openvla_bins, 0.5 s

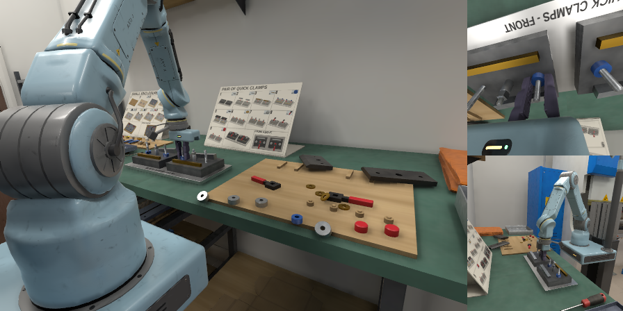R -176 -2 820, 6 96 28, -82 -11 56, 20. Base. Camera 267, -6 -96 -28

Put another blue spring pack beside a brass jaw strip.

128 128 128 128 128 128 123 128 128 128
